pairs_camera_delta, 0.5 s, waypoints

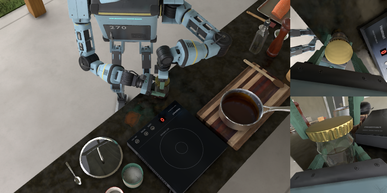R 103 -45 1634, 96 25 10, -17 84 -51, 77. L 90 -86 1569, -1 52 86, -5 86 -52, 76. Camera 1421, 0 -52 -85

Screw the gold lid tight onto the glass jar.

R: position x=+0 y=-1 z=-1 rotation rx=+0.0 ry=+0.1 rz=+0.0 grip=-10 | L: position x=+0 y=+4 z=+7 rotation rx=-0.1 ry=+0.4 rz=-0.3 grip=-10
